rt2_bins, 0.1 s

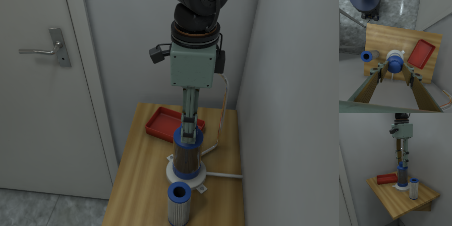R 799 576 199, 0 0 -100, -1 100 0, 55. Camera 812 83 711, -9 72 -69, 99 12 0

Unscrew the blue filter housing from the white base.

0 128 128 128 128 128 97 176
